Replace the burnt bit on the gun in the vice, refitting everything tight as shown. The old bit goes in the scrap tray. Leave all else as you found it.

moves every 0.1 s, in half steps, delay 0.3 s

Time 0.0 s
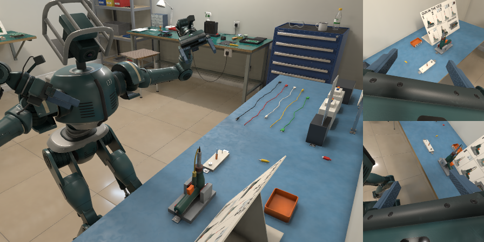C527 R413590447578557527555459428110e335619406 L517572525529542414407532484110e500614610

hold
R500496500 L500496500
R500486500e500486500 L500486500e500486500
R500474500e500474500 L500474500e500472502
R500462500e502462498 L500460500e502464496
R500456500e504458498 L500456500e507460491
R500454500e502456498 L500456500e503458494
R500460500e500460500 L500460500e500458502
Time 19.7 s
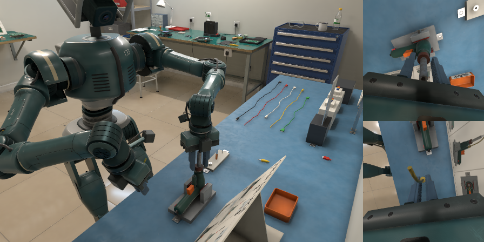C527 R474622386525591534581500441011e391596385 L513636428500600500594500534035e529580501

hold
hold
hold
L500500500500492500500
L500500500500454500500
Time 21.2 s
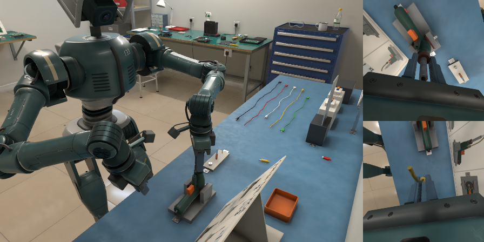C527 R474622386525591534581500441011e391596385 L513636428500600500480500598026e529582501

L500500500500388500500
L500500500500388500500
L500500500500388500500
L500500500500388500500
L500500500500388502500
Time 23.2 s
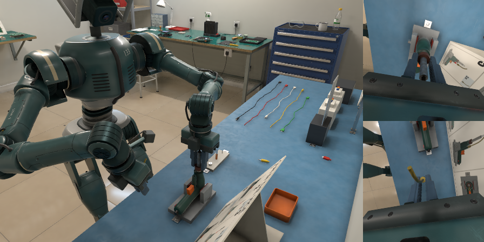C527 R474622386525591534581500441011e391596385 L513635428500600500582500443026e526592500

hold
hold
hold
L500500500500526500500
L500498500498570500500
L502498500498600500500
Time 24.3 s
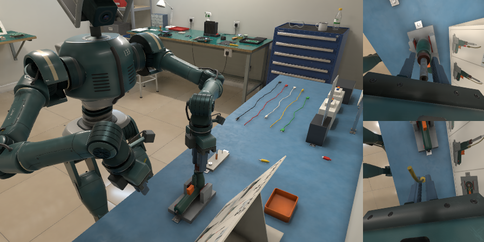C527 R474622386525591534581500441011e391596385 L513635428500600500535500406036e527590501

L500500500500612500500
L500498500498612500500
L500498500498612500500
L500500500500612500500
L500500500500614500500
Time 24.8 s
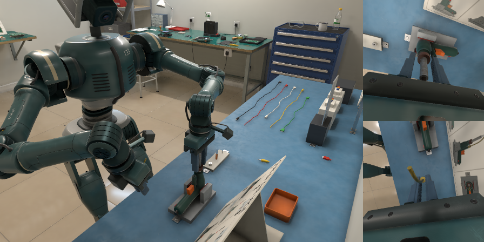C527 R474622386525591534581500441011e391596385 L513636428500600500445500416036e528587501

L500500500500612500500
L500500500500612500500
L500500500500612500500
L500500500500612500500
L500500500500612500500
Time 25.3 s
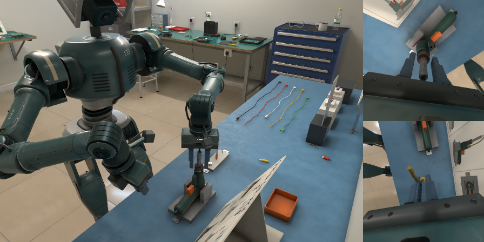C527 R474622386525591534581500441011e391596385 L513635428500600500401500515036e529584501

L500500498500614500500
L500500500500612500500
L500500500500610500500
L500500500500612500500
L500500500500612500500
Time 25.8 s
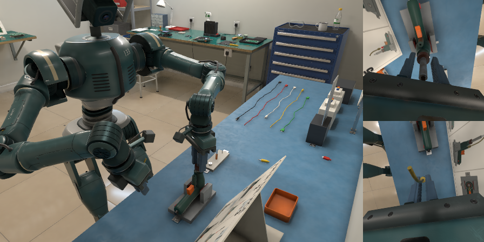C527 R474622386525591534581500441011e391596385 L513635428500600500463500593036e529582501

L500500500500612500500
L500500500500612500500
L500500500500612500500
L500500500500588500500
L500500500500542500500
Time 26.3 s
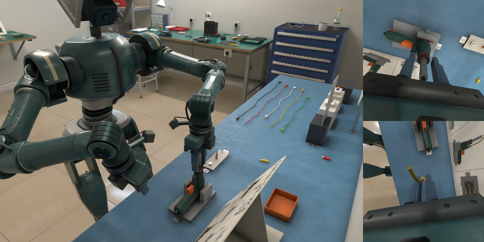C527 R474622386525591534581500441011e391596385 L513636428500600500561500579036e529581501

L500500500500512500500
hold
L500500500500500500464
hold
hold
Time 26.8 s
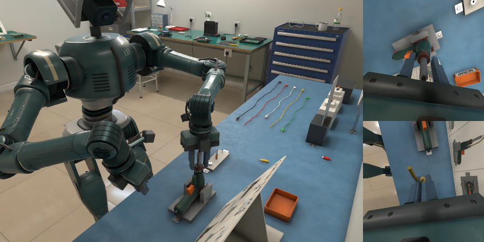C527 R474622386525591534581500441011e391596385 L513636428500600500595500530036e529580501

hold
hold
hold
L500500500500474500500
L500500500500430500500e498510498
L500500500500400500500
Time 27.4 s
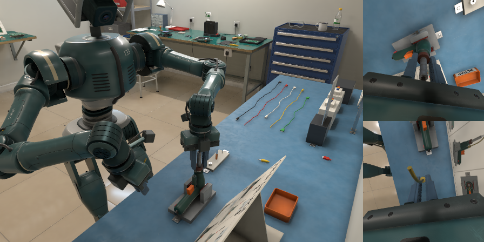C527 R474622386525591534581500441011e391596385 L513636428500600500595500530026e529580501

L500500500500390500500
L500500500500388500500
L500500500500388500500
L500500500500388500500
L500500500500388500500
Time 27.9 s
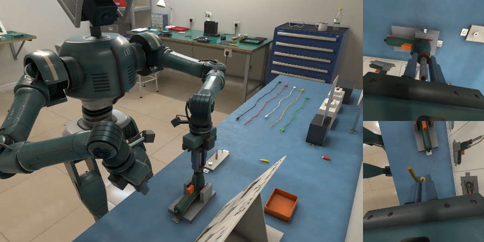C527 R474622386525591534581500441011e391596385 L513635428500600500559500581026e529581501

L500500500500390500500
L500500500500386500500
L500500500500386500500
L500500500500388500500
L500500500500390500500
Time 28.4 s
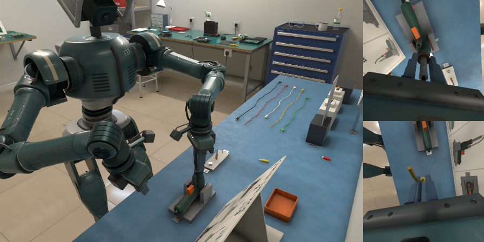C527 R474622386525591534581500441011e391596385 L513635428500600500461500592026e529583501

L500500500500388500500
L500500500500388500500
L500500500500388500500
L500500502500386500500
L500500502500386500500
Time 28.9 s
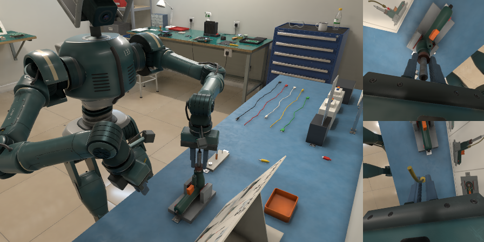C527 R474622386525591534581500441011e391596385 L513635428500600500401500512026e528584501

L500500502500386500500
L500500502500388500500
L500500502500388500500
L500500502500388500500
L500500502500388500500
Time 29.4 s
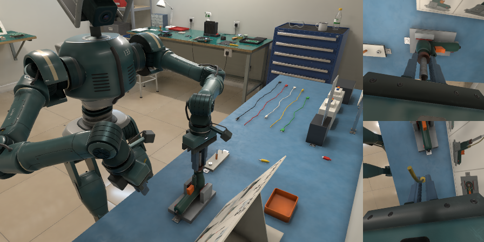C527 R474622386525591534581500441011e391596385 L513635428500600500439500421026e528587501

L500500502500388500500
L500500502500388500500
L500500502500388500500
L500500502500412500500
L500500502500456500500
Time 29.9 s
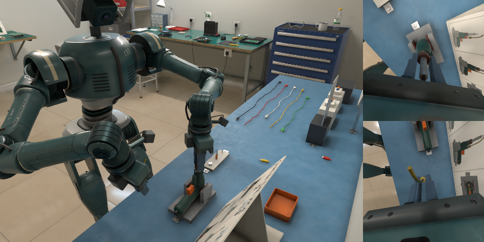C527 R474622386525591534581500441011e391596385 L513635428500600500537500407026e527589500

L500500502500488500500
hold
hold
L502500502500502500510
hold
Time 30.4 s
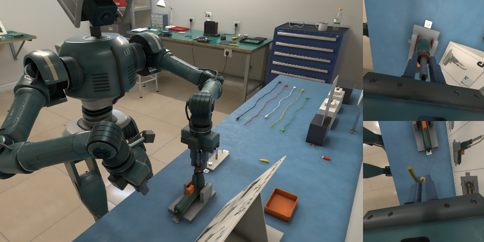C527 R474622386525591534581500441011e391596385 L513635428500600500583500445026e527591500

L500500500
hold
L498500500500524500500
L500500500500568500500
L500500500500600500500
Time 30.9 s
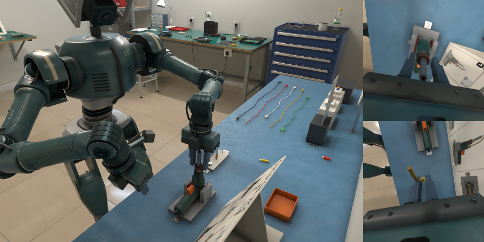C527 R474622386525591534581500441011e391596385 L513635428500600500583500445036e527591501

L500500500500610500500
L500500500500612500500
L500500498500612500500e500498500
L500500500500612500500
L500500500500614500500
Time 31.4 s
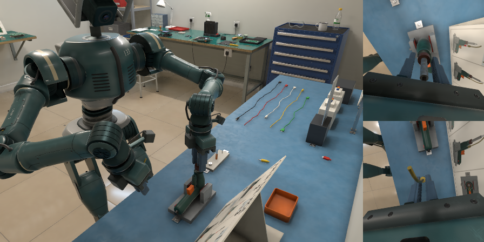C527 R474622386525591534581500441011e391596385 L513635428500600500534500406036e528589501

L500498500498612500500
L500500500500612500500
L500500500500612500500
L500500500500614500500
L500500500500612500500
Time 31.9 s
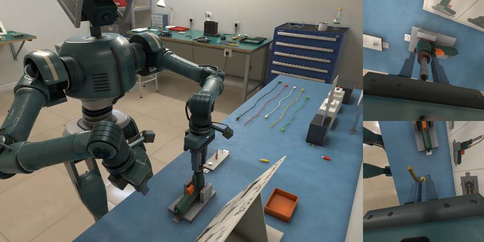C527 R474622386525591534581500441011e391596385 L513635428500600500436500423036e528587501

L500498500500612500500
L500500498500612500500
L500500500498614500500
L500500500500614500500
L500500500500612500500
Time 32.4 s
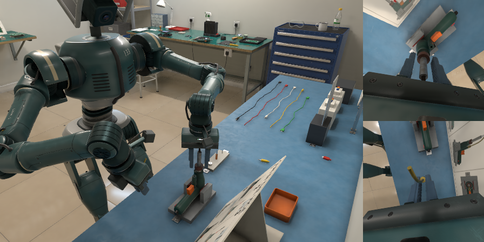C527 R474622386525591534581500441011e391596385 L513635428500600500401500515036e529584501

L498500500500612500500
L500500500500612500500
L502500500500610500500
L500500500500610500500
L500500500500612500500
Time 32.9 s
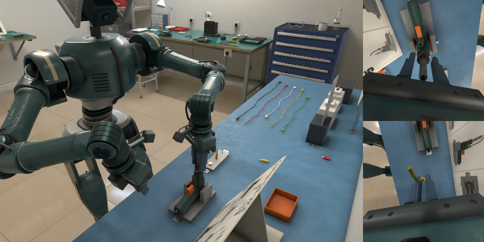C527 R474622386525591534581500441011e391596385 L513635428500600500464500593036e529582501

L500500500500614500500
L500500500500614500500
L500500500500612498500
L500498500500588498500
L500498500500544500500
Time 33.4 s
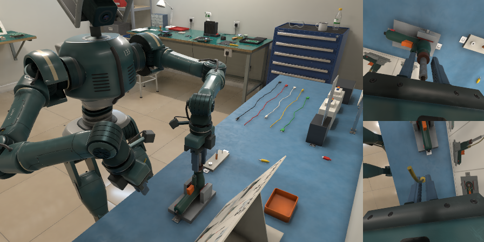C527 R474622386525591534581500441011e391596385 L513635428500600500561500579036e529581501

L500500500
hold
L500500500500498500464
hold
hold
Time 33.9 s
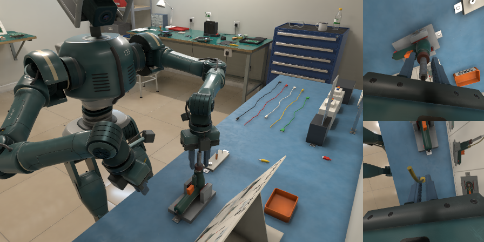C527 R474622386525591534581500441011e391596385 L513635428500600500595500530036e529580501

L500500500
hold
hold
L500500500500478500500
L500500500500436500500
L500500500500408500500
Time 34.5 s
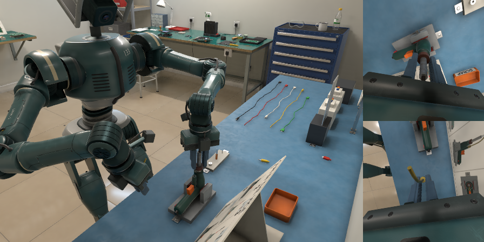C527 R474622386525591534581500441011e391596385 L513635428500600500595500530026e529580501

L500500500500398500500
L500500500500396500500
L500500500500396500500
L500500500500396500500
L500498500500396502500
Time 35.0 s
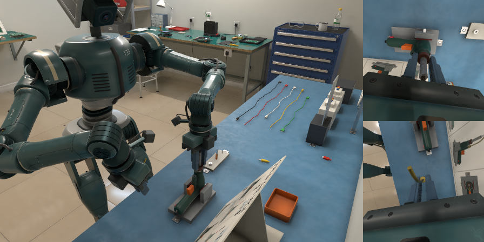C527 R474622386525591534581500441011e391596385 L513635428500600500562500578026e529580501

L500498500500396502500e500514504
L500498500500396500500
L500498500500396500500
L500498500500396500500
L500498500500396500500
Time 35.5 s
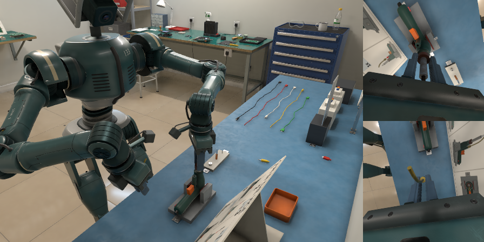C527 R474622386525591534581500441011e391596385 L513635428500600500480500598026e529582501

L500498500500396500500
L500498500500394500500
L500498502500394500500
L500498502500398500500
L500496502500396500500
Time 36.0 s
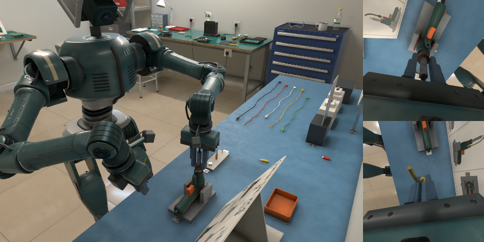C527 R474622386525591534581500441011e391596385 L513635428500600500409500541026e529584501

L500498500500420500500
L500500500500460500500
L500502500
hold
hold
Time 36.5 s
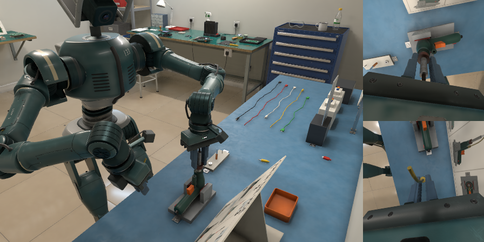C527 R474622386525591534581500441011e391596385 L513634428500600500416500445026e528586501

hold
L500500500500500500510
hold
hold
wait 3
L500498500498500500496
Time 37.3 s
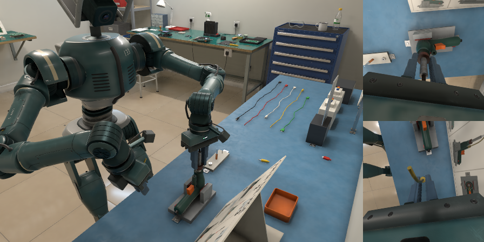C527 R474622386525591534581500441011e391596385 L513634428500600500419500441029e528586501

L500494500491500493500
L502490500479500486500
L502486500476500481500
L502486500476498481500
L500486498474500481500
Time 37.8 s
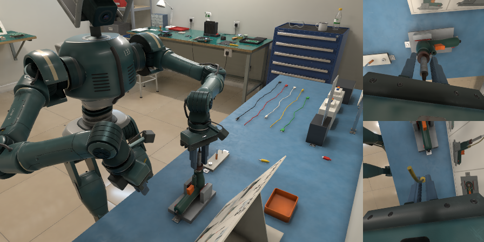C527 R474622386525591534581500441011e391596385 L513634428504600495419500441032e529586502

L500486498476500483500
L500490500485500490500
hold
hold
hold
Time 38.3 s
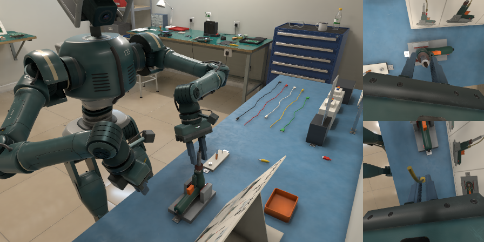C527 R474622386525591534581500441011e391596385 L513630428520594473419500441032e533585510

L498500500500500500492
hold
hold
hold
L500500500500500500476
hold
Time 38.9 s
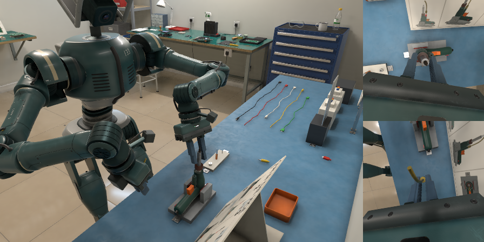C527 R474622386525591534581500441011e391596385 L513630428520594472419500441027e534585510

hold
hold
L500496500
L500488500
L500476500
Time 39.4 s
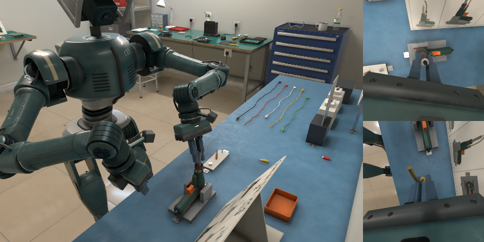C527 R474622386525591534581500441011e391596385 L513630428520594472419500441012e534585510

L500468500
L500460500
L500452500
L500446500
L500444500
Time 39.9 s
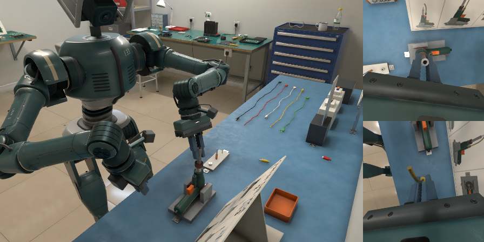C527 R474622386525591534581500441011e391596385 L513626428520594472419500441012e534583510

L500446500
L500446500
L503446508
L510446523
L522464544
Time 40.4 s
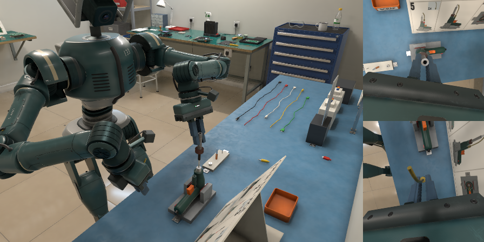C527 R474622386525591534581500441011e391596385 L513612428520594472419500441012e534576509

L533498570
L541524587
L544532595
L544534597
L544532597
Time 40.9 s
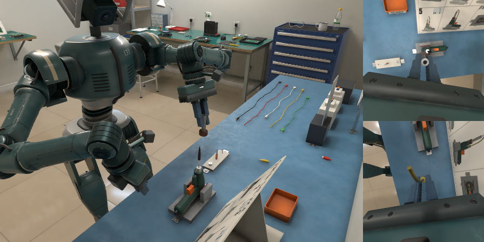C527 R474622386525591534581500441011e391596385 L517602437520594472419500441012e537572517

L542532595
L544534595502500498500
L544536595
L543540593
L538550584
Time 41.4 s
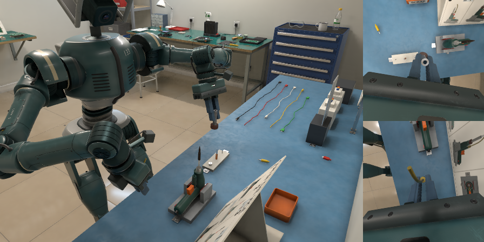C527 R474622386525591534581500441011e391596385 L528611463520594472419499441012e542578546

L529558565
L521566546
L517572532
L510578521
L505582511e493512507
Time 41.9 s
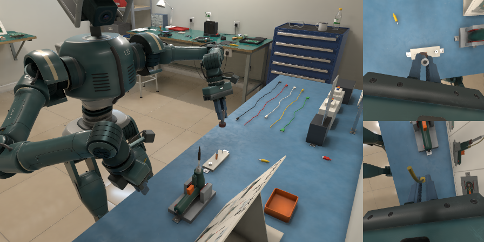C527 R474622386525591534581500441011e391596385 L537621484520594472419500441012e535580575

L502576504e498514498
L500564500e501514494
L498544500e500512496
L500520500e500506496
L500504500e500502498
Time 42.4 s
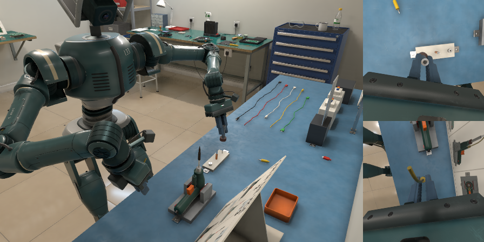C527 R474622386525591534581500441011e391596385 L540643491520594472419500441012e531583580

Le500498500
hold
hold
hold
L500510498
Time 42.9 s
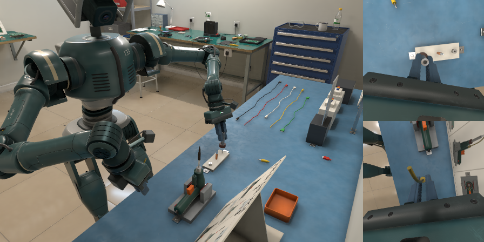C527 R474622386525591534581500441011e391596385 L540649490520594472419500441012e531585579

L498522498
L498530498
L500528498
L500528500
L500526500
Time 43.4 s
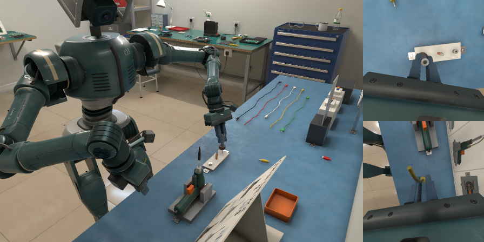C527 R474622386525591534581500441011e391596385 L540652490520594472419500441012e532585579

L500522500
L500516500500500500514
L500508500
hold
hold
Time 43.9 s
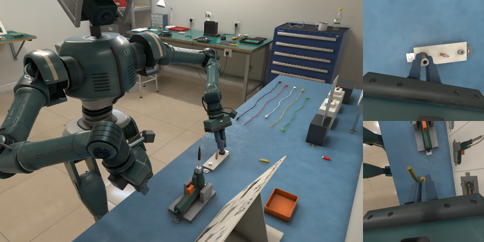C527 R474622386525591534581500441011e391596385 L540658490520594472419500441012e532588578

L500500500
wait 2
L500476500
L500450500
L500426500
L498416498
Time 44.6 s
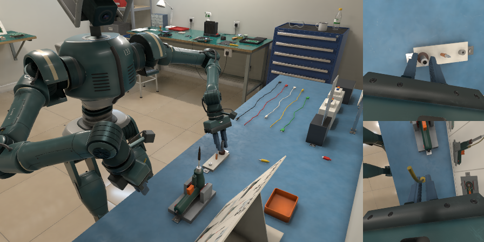C527 R474622386525591534581500441011e391596385 L540659490520594472419500441026e532588577

L497410490
L492412479
L481420454e525488452
L473432433
L466444416
